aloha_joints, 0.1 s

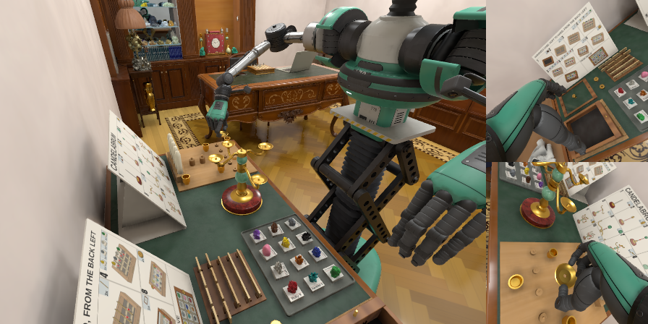R joints 83 80 -106 100 112 -37 -47, 439 -329 132, -1 -1 -100, 63 77 -1, 25, tips 16 18 107, 16 73 108, 6 44 64, -10 41 57, -21 41 52. L joints 121 107 -109 123 76 -66 18, 395 429 315, 0 1 -100, -100 0 0, 96, tips 15 12 123, 21 -106 124, 4 -106 125, -13 -107 122, -28 -104 102. Torso joints 342. Base. Camera 734 544 579, -34 -77 -53, -91 41 0
[2.104, 1.870, -1.908, 2.144, 1.329, -1.149, 0.314, 1.00, 0.015, 0.012, 0.123, 0.021, -0.106, 0.124, 0.004, -0.106, 0.125, -0.013, -0.107, 0.122, -0.028, -0.104, 0.102, 1.454, 1.392, -1.849, 1.750, 1.962, -0.643, -0.827, 0.26, 0.016, 0.018, 0.107, 0.016, 0.073, 0.108, 0.006, 0.044, 0.064, -0.010, 0.041, 0.057, -0.021, 0.041, 0.052, 0.342, 0.000, 0.000, 0.000]

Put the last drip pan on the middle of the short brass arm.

[2.104, 1.870, -1.908, 2.144, 1.329, -1.149, 0.314, 1.00, 0.015, 0.012, 0.123, 0.021, -0.106, 0.124, 0.004, -0.106, 0.125, -0.013, -0.107, 0.122, -0.028, -0.104, 0.102, 1.505, 1.354, -1.827, 1.861, 1.790, -0.661, -0.561, 0.10, 0.016, 0.025, 0.105, 0.018, 0.064, 0.105, 0.006, 0.045, 0.063, -0.010, 0.042, 0.056, -0.021, 0.041, 0.051, 0.342, 0.000, 0.000, 0.000]
